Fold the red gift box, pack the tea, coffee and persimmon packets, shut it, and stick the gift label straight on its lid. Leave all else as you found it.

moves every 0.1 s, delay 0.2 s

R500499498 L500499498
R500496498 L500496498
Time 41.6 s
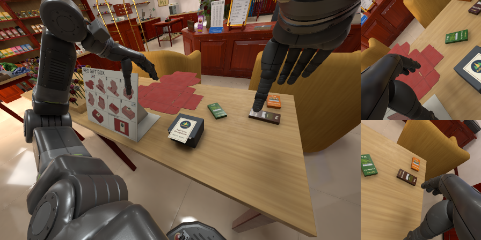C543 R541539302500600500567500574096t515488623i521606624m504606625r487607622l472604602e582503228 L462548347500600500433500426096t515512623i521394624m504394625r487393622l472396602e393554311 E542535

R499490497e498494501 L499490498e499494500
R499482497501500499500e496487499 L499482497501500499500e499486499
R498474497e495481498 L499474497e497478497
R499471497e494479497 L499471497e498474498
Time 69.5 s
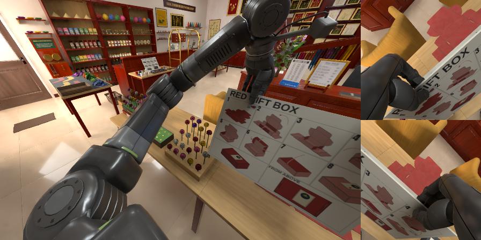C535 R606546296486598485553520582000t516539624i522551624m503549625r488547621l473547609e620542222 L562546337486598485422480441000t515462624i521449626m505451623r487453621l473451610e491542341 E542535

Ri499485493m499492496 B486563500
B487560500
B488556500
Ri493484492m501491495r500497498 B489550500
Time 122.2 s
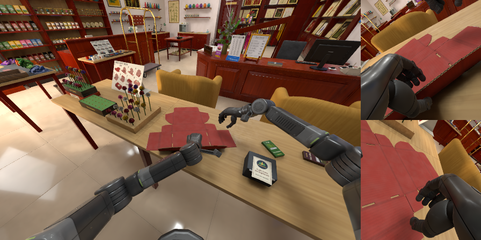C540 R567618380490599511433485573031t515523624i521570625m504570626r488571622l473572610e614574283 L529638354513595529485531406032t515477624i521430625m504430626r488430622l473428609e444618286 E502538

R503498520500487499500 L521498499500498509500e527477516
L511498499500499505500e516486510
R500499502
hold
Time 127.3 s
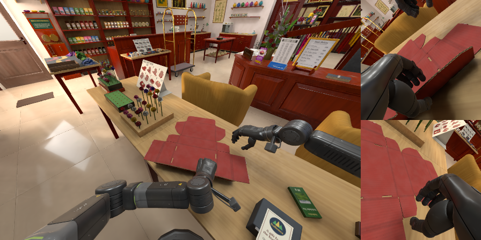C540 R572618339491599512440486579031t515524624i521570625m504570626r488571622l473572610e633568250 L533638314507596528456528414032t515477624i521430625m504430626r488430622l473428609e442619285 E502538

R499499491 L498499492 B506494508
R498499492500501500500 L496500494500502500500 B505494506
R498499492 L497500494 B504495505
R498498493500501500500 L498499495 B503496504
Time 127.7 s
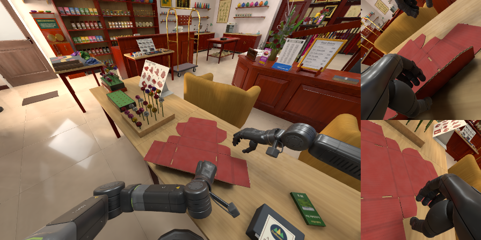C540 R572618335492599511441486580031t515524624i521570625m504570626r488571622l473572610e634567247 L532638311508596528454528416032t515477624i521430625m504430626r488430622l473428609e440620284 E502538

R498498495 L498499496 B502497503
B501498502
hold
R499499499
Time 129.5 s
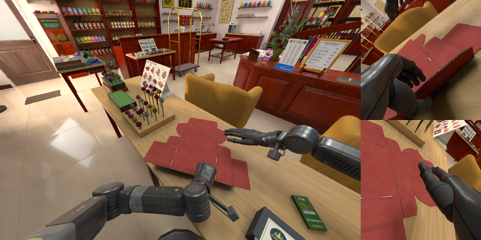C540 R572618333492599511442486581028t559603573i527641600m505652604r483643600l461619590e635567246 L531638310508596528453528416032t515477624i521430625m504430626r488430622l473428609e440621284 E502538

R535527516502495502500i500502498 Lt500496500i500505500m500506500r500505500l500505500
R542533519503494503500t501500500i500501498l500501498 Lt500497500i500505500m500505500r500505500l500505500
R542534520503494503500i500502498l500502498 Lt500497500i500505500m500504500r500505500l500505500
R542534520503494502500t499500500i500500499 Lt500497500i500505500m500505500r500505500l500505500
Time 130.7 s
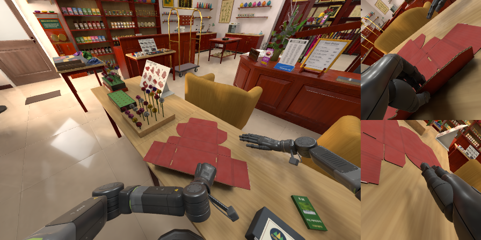C540 R608651352478596518429471564029t555604574i526643597m505653602r483645597l460623585e625587259 L531638310508596528453528416004t516465624i521446626m504448625r488447622l472445609e439621284 E502538

R490512507502496502500 L493475504496500491500t502481492i499510495m501504497
L493474504496500491500t504470486i499516492m501507496
L494473503496500491500t504470485i499518491m500508495
L494473504495499491500i496519491m500509496r501505497e492494505
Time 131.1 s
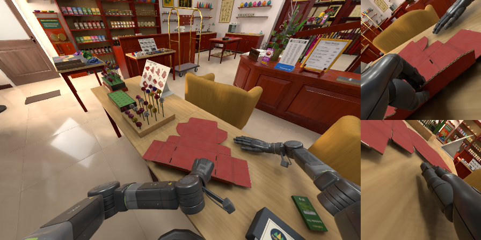C540 R604661358470593521424464554029t555604574i526643597m505653602r483645597l460623585e613595272 L530630311517596523456528415000t515462624i521448625m504450625r488452622l472450610e436620284 E502538

L493474505495499491500t501471485e492494505
R487499503 L494480504496499492500t502472486r501506497e494496504
R468499509501499500500e501502499 L496489501r501504498e497499501
R453498513501498501500e497503502
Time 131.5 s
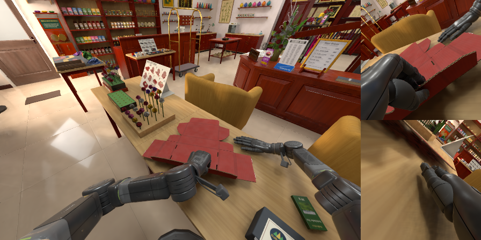C540 R605662358470593521424464554029t555604574i526643597m505653602r483645597l460623585e612596273 L528621313528594517460528413000t516461623i521448625m503450625r488452622l472451609e433618286 E502538

R449497515501498501500e492504506 L499499499
R449498515501498501500e489506507 L501506498501500502500
R449498515502499501500e487506509 L503515496503500506500
R461498511501499501500e489504508 L505522494504500508500
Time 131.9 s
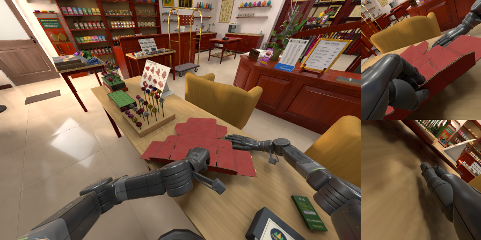C540 R590661363469593521424463553029t555604574i526643597m505653602r483645597l460623585e611596273 L528618313532594515461528412000t516461623i521448625m503451624r488453621l472451609e432617286 E502538

R479498505e494502505 L506524494505501509500
Re499501501 L505524494505501509500
R500498499501500501500 L505524494505500510500
L505524493504500510500t501471486r500501499
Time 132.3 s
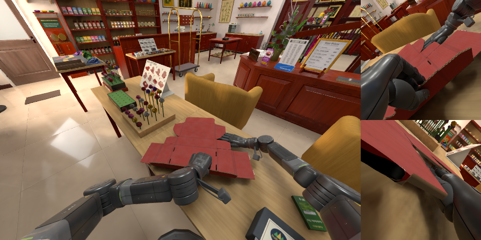C540 R575661367468592521423462551029t555604574i526643597m504653602r483645597l460623585e608598276 L529625311523595520459528414000t516461623i521448626m503451624r488454621l472451609e435619285 E502538

L505525493504501509500
L503519495504501507500
L501509497502500504500i498520490m502508495r500499500
Rt499500500 L500501499
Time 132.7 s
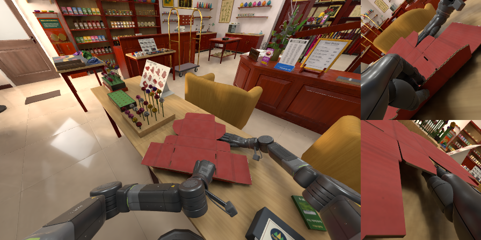C540 R575661367467592522423461551029t555604574i526643597m505653602r483645597l460623585e607598276 L531635310511596526455528415000t516461623i521447626m503452625r488455620l472451609e439620283 E502538

Rt500501500 Lr500501500
Rm500501499
hold
hold
R498498499m499500499
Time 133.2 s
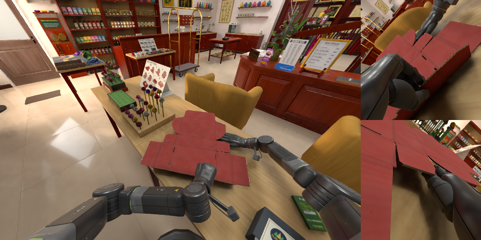C540 R575661367467592522423461551029t555604574i526643597m505653602r483645597l460623585e607598276 L532638309508596528454528416000t516461623i521448625m503452624r488455620l472451609e440621283 E502538

hold
R499498499
Rm500499500
Rm501500500
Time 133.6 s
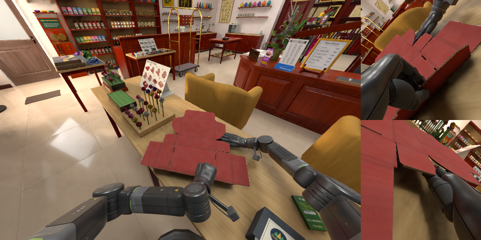C540 R575661367467592522423461551029t555604574i526643597m504653601r483645597l460623585e607598276 L532638309508596528454528416000t516461624i521448625m503452624r488455620l472451609e440621283 E502538

Rm501501499 Lt500471486m502507496r500502499
hold
Rm500501500 Lt499485494i499510496m500504498r500501500
Lt500499500i500499500m498501500r500499500
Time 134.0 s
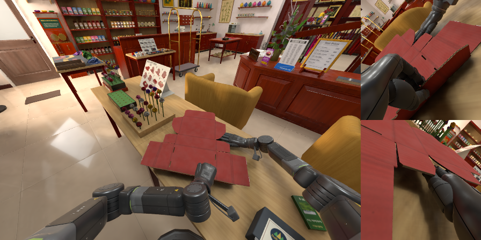C540 R575661367467592522423461551029t555604574i526643597m504654601r483645597l460623585e607598276 L532638309508596528454528416000t516461624i521448625m505452624r488455620l472451609e440621283 E502538

Rm500499501 Lt500501500m498499500r500498500l500499500
Rm500499501 Lt500501500i500498500m500498500r500498500l500498500
Lt500501500i500498500m500497500r500497500l500497500
Lt500502500i500497500m500497500r500497500l500496500
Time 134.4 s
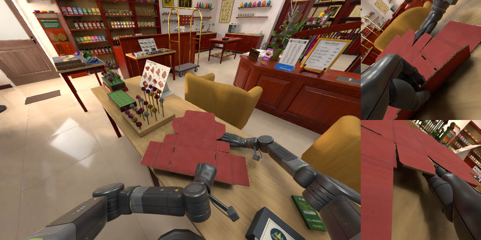C540 R575661367467592522423461551029t555604574i526643597m504653602r483645597l460623585e607598276 L531638309508596528454528416000t516464624i521446626m503451625r488454620l472451609e440621283 E502538

Lt499508500i500491500m500489500r500486501l499488500
Lt499513500i500487500m500483501r500483501l500482500
Lt499513500i500486500m501486500r500480501
Lt499507500m501489500l500491500
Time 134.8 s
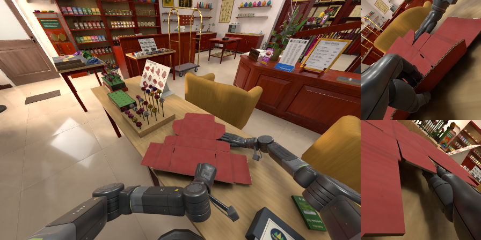C540 R575661367467592522423461551029t555604574i526643597m504653602r483645597l460623585e607598276 L531638309508596527454528416012t516469624i520440626m503443624r488445621l471442609e440621283 E502538

Lr500492500l501493500
hold
hold
hold
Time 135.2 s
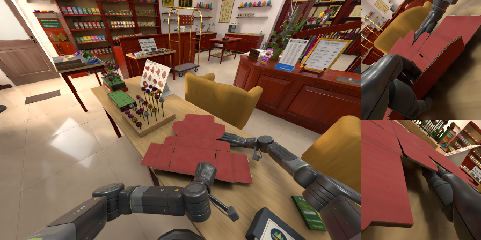C540 R575661367467592522423461551029t555604574i526643597m504653602r483645597l460623585e607598276 L531638309508596527454528416034t515478624i521428626m504429625r488429621l472428610e440621283 E502538

L498494496499499498500
L497487490498496496500
L495476486497494495500
L493467487e509497504
L492463500500498498500e507490512
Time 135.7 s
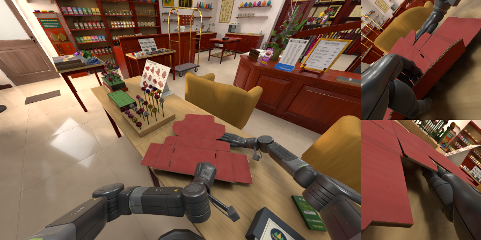C540 R575661367467592522423461551029t555604574i526643597m504653602r483645597l460623585e607598276 L531636308509596526456528415035t515478624i521428626m504429625r488428621l473426609e440621282 E502538

L494468519501499499500e503486517
L496476537501498499500e500485517
L498484550502498499500e497484516
L495499551503497499500e490490509
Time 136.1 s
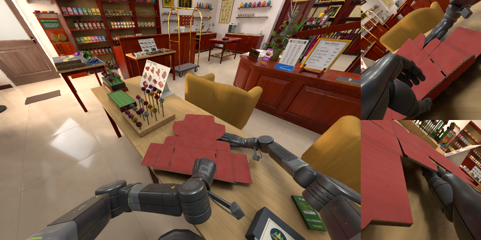C540 R575661367467592522423461551029t555604574i526643597m504653602r483645597l460623585e607598276 L529623308512596526461528413035t515478624i521428626m504429625r488428621l473426609e443619286 E502538

L490520544505497499500e481499499
L488527529504498498500
L491518514503499499500
R499498499
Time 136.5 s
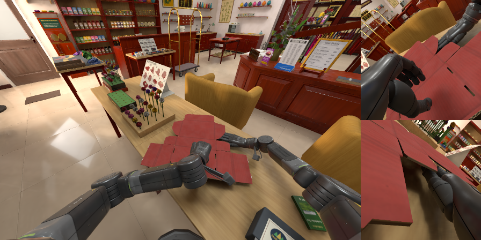C540 R575661367467592522423461551029t555604574i526643597m504653602r483645597l460623585e607598276 L528623327512595529464532412035t515478624i521428626m504429625r488428621l473426609e439615289 E502538

hold
hold
hold
hold
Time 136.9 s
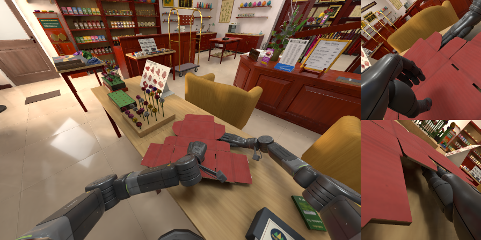C540 R575661367467592522423461551029t555604574i526643597m504653602r483645597l460623585e607598276 L526627331512594532465534413035t515478624i521428626m504429625r488428621l473426609e436616288 E502538

hold
hold
Rm501500499 L500498499
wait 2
Rm500501499 L499499499
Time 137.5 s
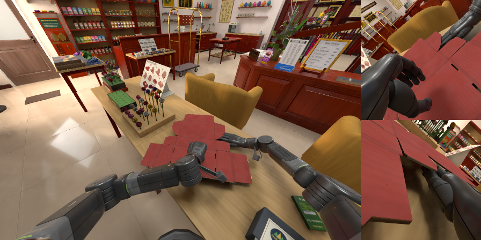C540 R575661367467592522423461551029t555604574i526643597m505653602r483645597l460623585e607598276 L526627331512594532465534413035t515478624i521428626m504429625r488428621l473426609e436616288 E502538

L499501499t500497500i500503500m500502501r500502500l500502500
L499510499501500499500t500491500i500509500m500507501r500508500l500507500
L498520500t500488500i500512500m500511500r500511500l500511500
Rm499499502 L498526500502500499500t501492499i500505499m500502499r500506500l500507500
L498526500t500501500i500502500m500502500r499500500l500502500
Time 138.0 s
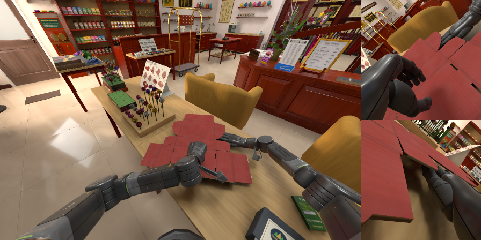C540 R575661367467592522423461551029t555604574i526643597m505654601r483645597l460623585e607598276 L526629331513594532465535413029t515475624i521432626m504431626r488431621l473428610e436617287 E502538

Rm499500501 L499526499502500499500t500498500i500502500m500503500r500503500l500503500e495507492
L499524500t501490497i500507498m500505499e496505493
Rm500499500 L499520500t500500501i500502500m500502500r500501500e498504494
Rm500501498 L499517499t500498500i500502500m500501500r500501500
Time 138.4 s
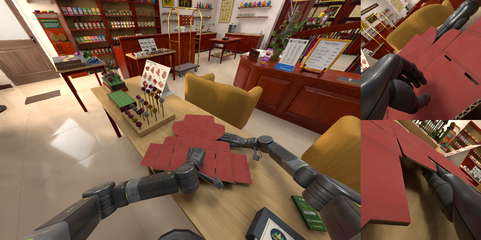C540 R575661367467592522423461551029t555604574i526643597m504653603r483645597l460623585e607598276 L526639331513593534465537414017t515469624i521438626m504437626r487437621l472435610e433620283 E502538

Rm500501499 L499516499t501491497i500505498m500503499
L498516499t502481492i500512495m500507497
Rm501500500 L498513500t500507503i500497501m500500501
Rt501499500i501501498m501500499 Lt499515506
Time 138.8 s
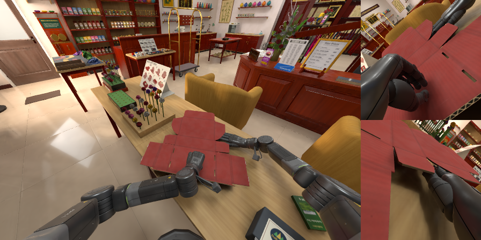C540 R575661367467592522423461551029t555604574i526643598m504654602r483645597l460623585e607598276 L526646331514593535466538414003t515460622i521443625m504440625r488439621l472438610e433622281 E502538

Rt502499500m500501498 L498506500t500512505i500498501m500497502
Ri501502497m500501498 Lt500506502i500503499m500501499
Rt500500499i501502498m500502497 Lt500515505i501500500m500499500
Rt500501499 Lt500518505i500499500m500499500
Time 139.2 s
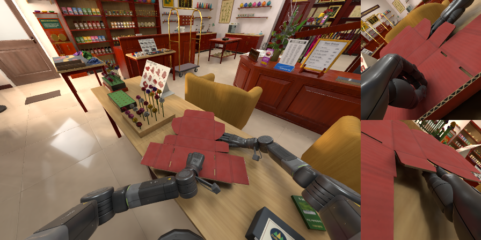C540 R575662368468592522423461551028t554604575i526641599m505652604r483645597l460623585e607598277 L526647332515592535466538414000t515453620i521441625m504441626r488440621l472438610e432622280 E502538

R496497501500499500500t502500499i501502498 Lt500521506
R485495506500496499500i501503497 L498509499t500524506
R471492510499492498500i501503496 L498511499t500525506
R463488511499490498500 Lt500526506
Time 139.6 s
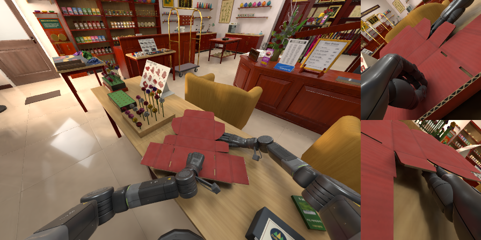C540 R575661368468592521423461551027t555604575i527642598m504651605r483645597l460623585e607598277 L526647332515592535466538414000t515454620i521441625m504440625r488440621l472438610e432622280 E502538

R463484507499489497500i501503496 Lt500527506
R471479497499491498500t502501498i501503497 Lt502528506
R478477489499494498500e516488496 Lt504528505
R488483489i502502497 Lt506527505
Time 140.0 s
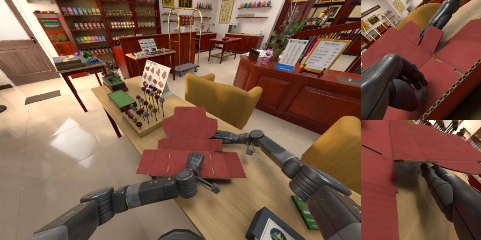C540 R564658371468593517417464543028t554604575i526643597m504651605r483645597l460623585e601597284 L526647332515592536466539414004t512460622i521441625m504440625r488440621l472438610e432622280 E502538

R493490494t502500498i502500500 Lt507528504
R496496498500499500500i502499501 Lt509528504
Rt501500499i502503496 Lt510528504
Ri503504494 Lt512528504
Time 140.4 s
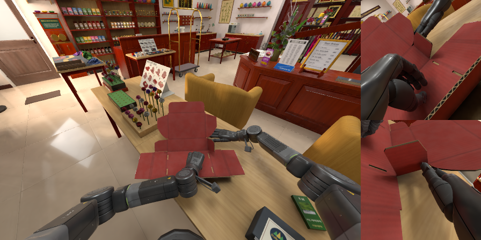C540 R559652368469594514415466539028t556604574i526643598m504651605r483645597l460623585e605593283 L526646332514592536466539414008t510463623i521441625m504440625r488440621l472438610e432622281 E502538

Lt512528504
Ri502504493 Lt513529504
Rt500500501i501505493 Lt514529503
Lt514529503
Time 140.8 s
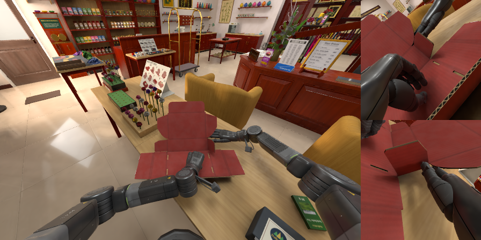C540 R559653368469594514414466538027t556604573i527642599m504651605r483645597l460623585e605593282 L526646332514592536466539414008t511464623i521441625m504440625r488440621l472438610e432622281 E502538

R490494500500499499500i500504495 Lt515529503
R480492498499496498500t502499501i500504495 Lt516528503
R471490495499494497500
R467490492499493496500 Lt517526503
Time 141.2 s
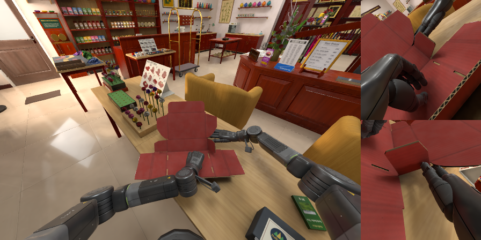C540 R559653367469594514414466538027t556604574i528642598m504651605r483645597l460623585e605593282 L526646333514592536466539414010t512465623i521441625m504440625r488440621l472438610e432622281 E502538

R472491488499493495500t499500500i502504495 Lt517524502
R481493482498492494500t498501500 Lt518522502
R490494482499493494500t497501500i505503495 Lt518519502
R493496488t496502500i505503496 Lt518517502
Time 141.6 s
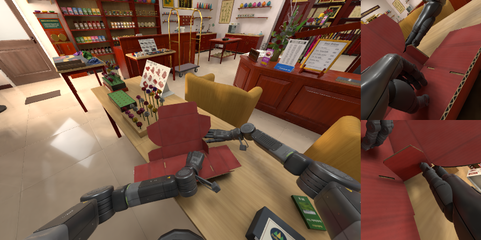C540 R550650365472596510410471532029t557603575i524643596m504651605r483645597l460623585e605592284 L526645332514592535465538414015t512471625i521441625m504440625r488440621l472438610e433622281 E502538

Rt500500499i506504495 Lt518515502
R492497498500497499500t503499499i507503496 Lt518513502
R493497498i510503496 Lt518512502
Rt501500500i508504495 Lt518511502
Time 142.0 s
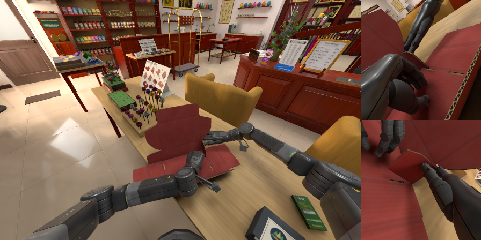C540 R549650361476597507408475529027t554604575i521643596m504651605r483645597l460623585e607590283 L526645332514593535465537414016t513472625i521441625m504440625r488440621l472438610e432621282 E502538

Ri509504495 Lt518511502
R498500495501495498500i509504495 Lt517510502
R502502492501493496500t502499499i510504495 Lt517509502
R504505489501492495500 Lt517508502
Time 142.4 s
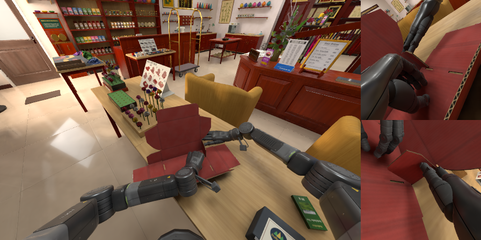C540 R549650361476597506407476529028t557603574i522643597m504651605r483645597l460623585e607590284 L526645332514593535465537414015t513470625i521441625m504440625r488440621l472438610e432621282 E502538

R503508488500493495500t500500499i511501498e504495499
R501510487500495495500t500500499i511500499 Lt514509502
R501509489500496496500t498501500i511499500
R500509490t498501500i510497504 Lt508513503
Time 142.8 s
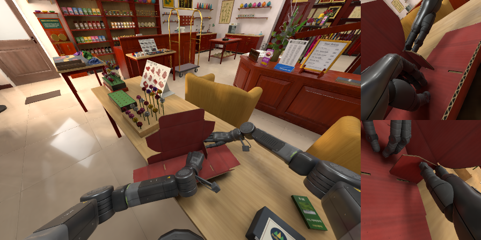C540 R551650358479598504405479523032t558602574i525648591m504651605r483645597l460623585e608589283 L526646332514593535465537414010t518465624i521441625m504440625r488440621l472438610e433622282 E502538

R500508491500496497500i512495506 Lt507514503
Rt499501501 L501515499500499501500t505515503
Lt504515503
Ri514494507 Lt503516503
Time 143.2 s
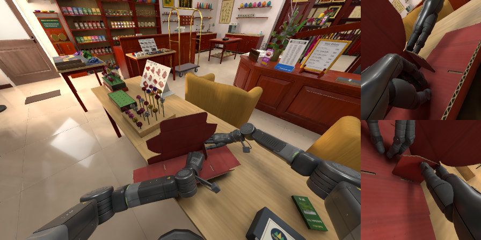C540 R552651356480598503405480524032t556604574i524650588m504651605r483645597l460623585e609588282 L526646332515593535465538414007t520463624i521441625m504440625r488440621l472438610e433622281 E502538

R500508495502496497500i514493507 Lt503517503
R500507507502499498500i514492509 Lt502517503
R501506520503504500500i514490510 Lt502518503
R504507529504508503500i509492508 Lt501519503
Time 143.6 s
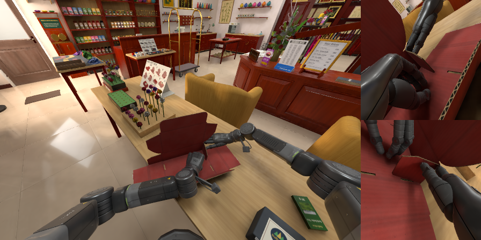C540 R552651356480598503405480525031t556604574i525649590m504651605r483645597l460623585e609588283 L526646332515592535466538414007t519462624i521441625m504440625r488440621l472438610e433622281 E502538

R510509532504511505500i503494505
R524511527503512504500i500497503 Lt501520503
R540509520502512503500i493503498 Lt500521504
R553505512502510502500i490506496e506499495
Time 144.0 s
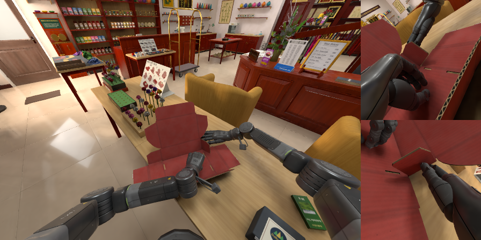C540 R553653366477597508409476533025t556604574i538638601m505651605r483645597l460623585e603591286 L527646332515592536466539414007t517462623i521441625m504440625r488440621l472438610e433622281 E502538

R558502505501508501500 Lt499521504
R557497500500508500500i495502498 Lt499522504
R550491496499508499500i498501499
R530481488498507496500
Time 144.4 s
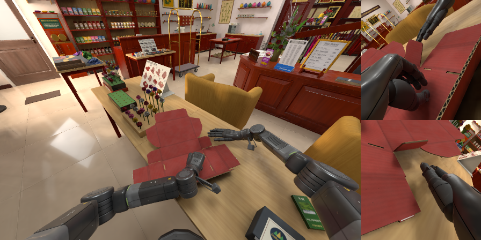C540 R571655372475596513415472545028t556604574i529643598m505651605r483645597l460623585e604592285 L527646332515592536466539414008t517463623i521441625m504440625r488440621l472438610e433622281 E502538

R507471481497506494500i499500499 Lt499523503
R491463475495505493500e540469470
R487458471495506493500e536463472 L497515501
R486454468494506493500
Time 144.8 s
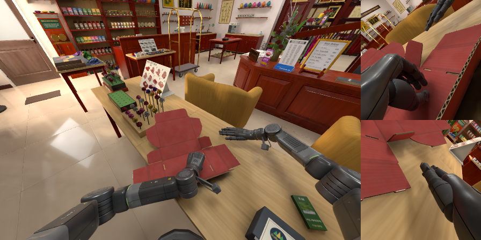C540 R584648367480597513419476554028t556604574i527644597m505651605r483645597l460623585e615588277 L527646332515592536466539414008t516463624i521441625m504440625r488440621l472438610e433622281 E502538

R484453466494506492500 Lt499523503
R486459472494505493500
R492476484 Lt499524504
Lt498524504
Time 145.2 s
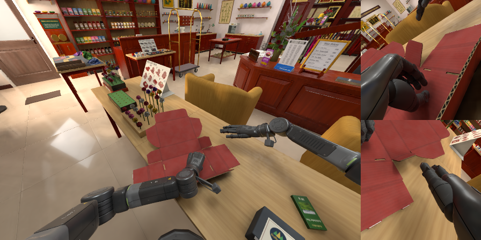C539 R579631355491599508422488562028t556604574i526643596m505651605r483645597l460623585e627573266 L527646332515592536466539414008t516464623i521441625m504440625r488440621l472438610e433622281 E502538

R499500501
hold
hold
hold
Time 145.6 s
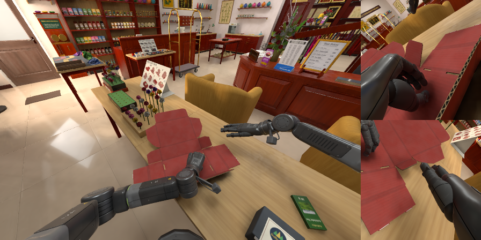C539 R578625350495600505423493564028t556604574i526643596m505651605r483645597l460623585e629570264 L527646332515592536466539414008t516464623i521441625m504440625r488440621l472438610e433622281 E502538

R498501502
R498501503
hold
R499501503
hold
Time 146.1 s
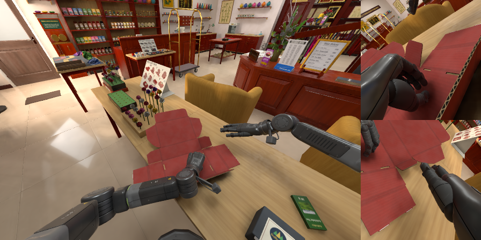C539 R577625350495600505423493564028t556604574i526643596m505651605r483645597l460623585e629570264 L527646332515592536466539414009t515464623i521441625m504440625r488440621l472438610e433622281 E502538

hold
hold
Rt503498501i500499502
Rt519481511i499492510m500499500r500498503l500501499
Rt521452530i497482517m500486511r501489511l502498503
